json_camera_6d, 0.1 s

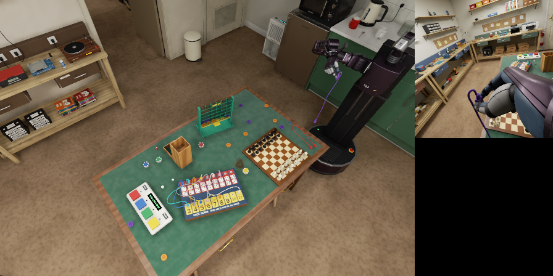R 769 -371 1392, 49 87 8, -80 48 -35, 1, tips 12 29 105, 13 49 106, 6 37 55, -8 36 49, -18 35 45. Base. Camera 1472, 0 -59 -81
{"arm": {"position": [0.769, -0.371, 1.392], "rotation": [0.346, -0.107, -0.932, -0.802, 0.482, -0.353], "gripper": 0.001, "thumb": [0.012, 0.029, 0.105], "index": [0.013, 0.049, 0.106], "middle": [0.006, 0.037, 0.055], "ring": [-0.008, 0.036, 0.049], "little": [-0.018, 0.035, 0.045]}, "base": [0.000, 0.000, 0.000]}

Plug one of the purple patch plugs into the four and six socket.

{"arm": {"position": [0.769, -0.371, 1.392], "rotation": [0.345, -0.107, -0.932, -0.802, 0.482, -0.352], "gripper": 0.000, "thumb": [0.013, 0.036, 0.102], "index": [0.014, 0.041, 0.103], "middle": [0.006, 0.037, 0.055], "ring": [-0.008, 0.036, 0.049], "little": [-0.018, 0.035, 0.045]}, "base": [0.009, 0.063, -0.056]}
